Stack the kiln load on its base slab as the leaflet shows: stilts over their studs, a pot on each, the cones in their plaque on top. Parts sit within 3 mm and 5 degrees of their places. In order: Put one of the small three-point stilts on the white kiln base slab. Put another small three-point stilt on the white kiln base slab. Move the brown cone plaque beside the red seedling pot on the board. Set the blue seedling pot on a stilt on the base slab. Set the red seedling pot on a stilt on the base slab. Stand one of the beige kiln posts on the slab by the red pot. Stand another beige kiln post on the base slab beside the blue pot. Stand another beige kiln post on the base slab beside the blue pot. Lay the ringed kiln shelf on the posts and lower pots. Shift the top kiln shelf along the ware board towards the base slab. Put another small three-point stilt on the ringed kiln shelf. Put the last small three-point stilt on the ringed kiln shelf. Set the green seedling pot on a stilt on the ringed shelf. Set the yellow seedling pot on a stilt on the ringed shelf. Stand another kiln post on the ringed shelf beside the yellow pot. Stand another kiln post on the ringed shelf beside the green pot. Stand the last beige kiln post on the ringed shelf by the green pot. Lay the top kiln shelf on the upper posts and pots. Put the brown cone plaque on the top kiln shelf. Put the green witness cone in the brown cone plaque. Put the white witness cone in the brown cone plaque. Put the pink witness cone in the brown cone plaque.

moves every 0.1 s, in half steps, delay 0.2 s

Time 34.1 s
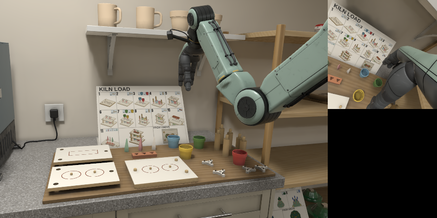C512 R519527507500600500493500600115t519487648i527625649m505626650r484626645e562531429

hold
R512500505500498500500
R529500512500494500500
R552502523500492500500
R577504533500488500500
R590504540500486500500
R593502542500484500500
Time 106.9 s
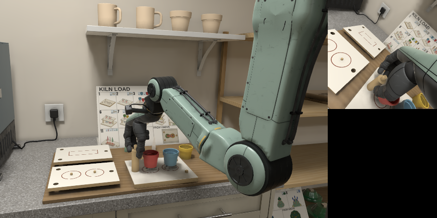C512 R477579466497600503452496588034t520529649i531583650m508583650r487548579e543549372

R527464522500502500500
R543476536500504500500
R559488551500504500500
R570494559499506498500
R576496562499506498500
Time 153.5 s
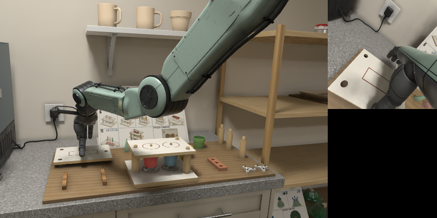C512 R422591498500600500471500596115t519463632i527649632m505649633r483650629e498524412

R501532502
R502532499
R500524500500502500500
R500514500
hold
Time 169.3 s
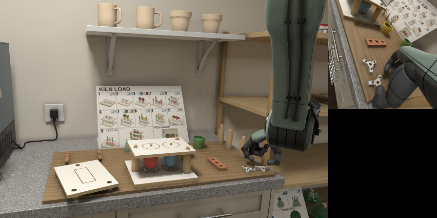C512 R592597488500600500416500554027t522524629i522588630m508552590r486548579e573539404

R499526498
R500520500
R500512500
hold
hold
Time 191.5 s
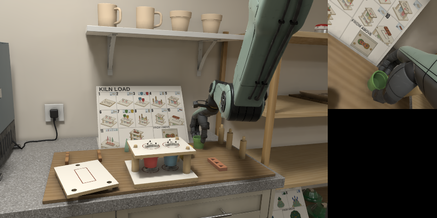C512 R541589541500600500472500596052t520520648i531591650m508591650r487549580e550529428

Rt500501500i499499500m500499500
Rt500507499i499497499m500498499r500500498
Rt501512499i499495499m500497499r500500496
Rt501512498i500494499m500496498
Rt501512498i500493499m500495498r500500496
Rr500500497
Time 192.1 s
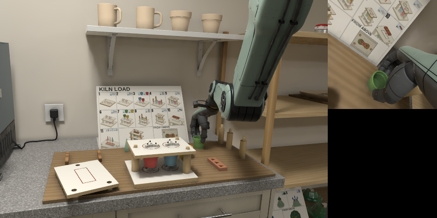C512 R541590541501600500472500596049t520521648i531589650m508588650r487549577e550529428

Rt500511499i499493499m500494499r500500497
Rr500501497
hold
R499496498m500495499r500501497
R499480498
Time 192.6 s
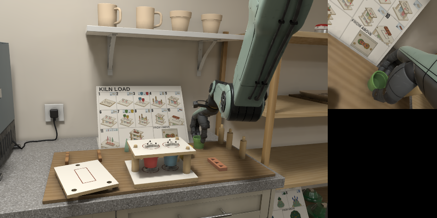C512 R541590541500600500472500596048t519521648i531589650m508588650r487550572e550529428

R497460495r500501497
R492438484
R485426470
R475430450r500501499
R466444432498500501500
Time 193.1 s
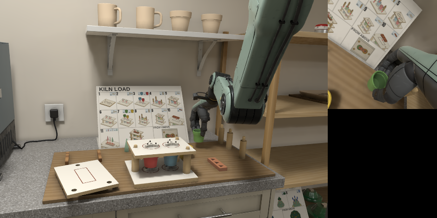C512 R539577538500600501472499596048t519521649i531589650m508588650r486551568e549531424

R458460421
R456468417
R457472414
R454474413
R454474413496498502500
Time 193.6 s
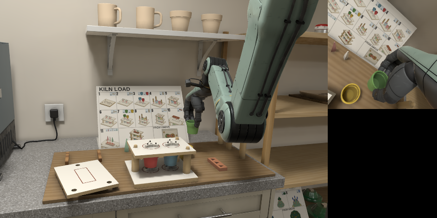C512 R528565516500600501472499596048t519521649i531589650m508588650r486552568e545540409

R454474413
R457474414
R455474415
R456474417
R458478421
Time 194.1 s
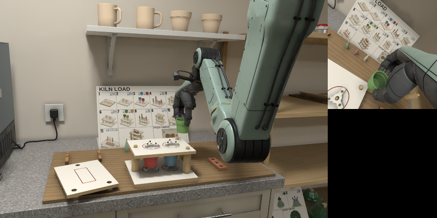C512 R516557493500600501472499596048t519521649i531589650m508588650r486552568e543546393

R466490432t502512499
R473504446498498501500
R481520467
R490530485
R497522495
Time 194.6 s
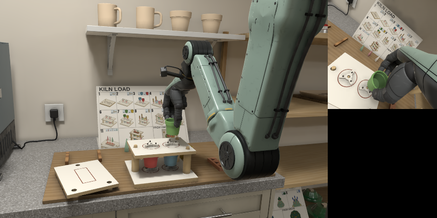C512 R507556476499600501471499596048t520521649i531589650m508588650r486552568e542548382

hold
hold
hold
R501502502497500499500
R501506502496500497500
R501508502t500512498i499494499
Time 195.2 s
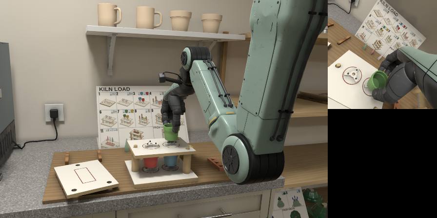C512 R507559476499600500471500596048t520521649i531589650m508588650r486552568e543548380

R500508500499500498500
hold
hold
hold
hold
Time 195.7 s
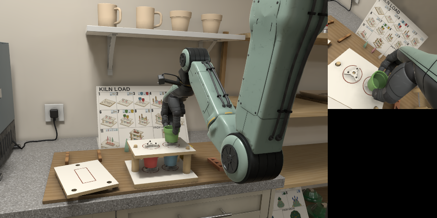C512 R507561476501600498471502596048t520521649i531589650m508588650r486552568e543548380

Rt500506499i500497499m500498499
Rt501500500i500499500m500499500
Rt500499500i500501500m500501500
hold
Rt500499500i500501500m500501500
Ri500501500m500502500
Rt500495500i500505500m500506500r500500501
Rt500493500i500508500m500509500r500498505
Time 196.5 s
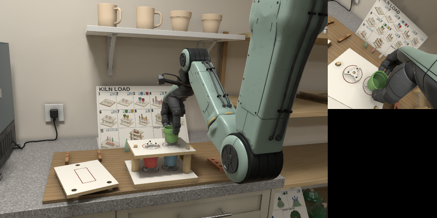C512 R507561476501600498471502596053t520519649i531591650m508590650r486552568e543548380

R500500500t500495500r500497508
Rr500497508
Rr500499506
Rr500500504
hold
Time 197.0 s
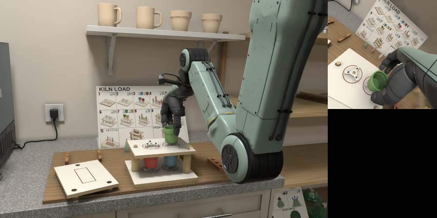C512 R507561476501600498471502596067t520513649i531599650m508599650r487548577e543548380

hold
R501480502r500500501
R505462509
R514460529500498500500
R525468550500496500500
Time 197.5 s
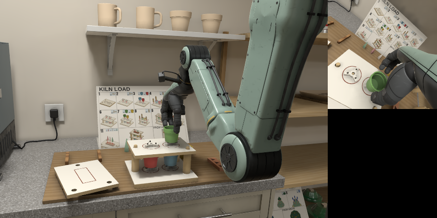C512 R507557476501600498471502596067t520513649i531599650m508599650r486548580e542548383

R531492565500494500500
R535516574503494501500
R539532577503494501500
R541544576503494501500
R535560570503494501500
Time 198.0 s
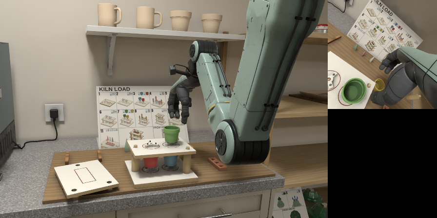C512 R516557494500600499466502594067t520513649i531599650m508599650r486548580e542545397

R529576557
R521586541502498499500
R513586525
R505568511
R501546502504500500500
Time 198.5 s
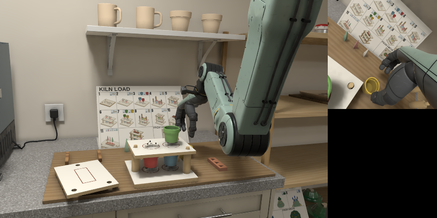C512 R523577509500600498463502593067t520513649i531599650m508599650r486548580e545543401

R501524497
hold
hold
R498500501
R498502501
